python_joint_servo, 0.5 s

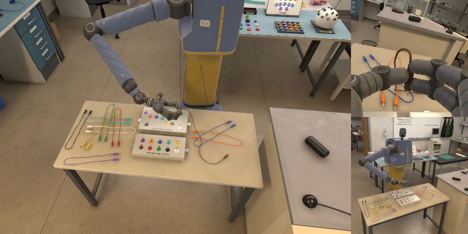R joints 67 73 -100 113 4 30 139, 682 -212 206, 29 94 -17, 94 -25 21, 1, tips 0 -13 159, 15 10 160, -15 12 160. Torso joints 726. Base. Camera 1591 -227 1249, -64 -1 -77, -1 100 0
arm.servo_j([1.176, 1.274, -1.745, 1.979, 0.062, 0.522, 2.435])
arm.gripper.move(0.001)
arm.move_thumb(0.000, -0.013, 0.159)
arm.move_index(0.015, 0.010, 0.160)
arm.move_middle(-0.015, 0.012, 0.160)
torso.move(0.726)
base.move(0.000, 0.000, 0.000)

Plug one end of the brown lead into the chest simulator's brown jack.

arm.servo_j([1.027, 1.321, -1.807, 1.900, 0.210, 0.650, 2.542])
arm.gripper.move(0.000)
arm.move_thumb(0.000, 0.010, 0.142)
arm.move_index(0.015, -0.008, 0.148)
arm.move_middle(-0.015, -0.010, 0.147)
